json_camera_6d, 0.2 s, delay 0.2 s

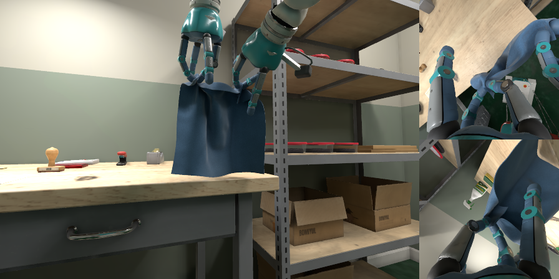R 80 -134 436, -30 47 83, -95 -3 -32, 0, tips 0 -4 125, 82 0 119, 0 9 125, -75 0 122. L -25 -136 399, -11 94 31, 94 1 33, 0, tips 0 1 121, 78 0 121, 0 -12 121, -78 0 121. Camera 975, 0 -100 5
{"right": {"position": [0.080, -0.134, 0.436], "rotation": [0.121, 0.885, -0.451, -0.946, -0.035, -0.322], "gripper": 0.000, "thumb": [0.000, -0.004, 0.125], "index": [0.082, 0.000, 0.119], "middle": [0.000, 0.009, 0.125], "ring": [-0.075, 0.000, 0.122]}, "left": {"position": [-0.025, -0.136, 0.399], "rotation": [-0.309, -0.327, 0.893, 0.944, 0.007, 0.329], "gripper": 0.000, "thumb": [0.000, 0.001, 0.121], "index": [0.078, 0.000, 0.121], "middle": [0.000, -0.012, 0.121], "ring": [-0.078, 0.000, 0.121]}}

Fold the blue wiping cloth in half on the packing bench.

{"right": {"position": [0.072, -0.112, 0.464], "rotation": [0.134, 0.917, -0.376, -0.908, -0.038, -0.418], "gripper": 0.000, "thumb": [0.000, 0.012, 0.114], "index": [0.084, 0.000, 0.118], "middle": [0.000, -0.014, 0.111], "ring": [-0.075, 0.000, 0.122]}, "left": {"position": [-0.039, -0.116, 0.442], "rotation": [-0.194, -0.389, 0.901, 0.978, -0.004, 0.209], "gripper": 0.000, "thumb": [0.000, -0.018, 0.105], "index": [0.078, 0.000, 0.121], "middle": [0.000, 0.020, 0.097], "ring": [-0.078, 0.000, 0.121]}}
